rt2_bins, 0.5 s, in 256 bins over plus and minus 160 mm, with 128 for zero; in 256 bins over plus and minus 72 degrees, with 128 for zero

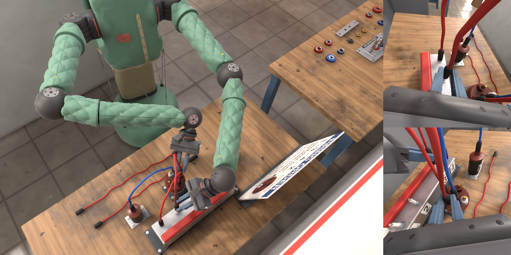R 903 -34 159, 61 -47 -64, -61 -79 0, 16. L 1043 -97 172, -5 -78 -62, -100 6 0, 17. Base. Camera 1352 -178 1242, -48 20 -85, 39 92 0

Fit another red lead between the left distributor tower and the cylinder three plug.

0 128 127 118 128 128 128 255 127 127 116 128 128 128 255 128 128 128
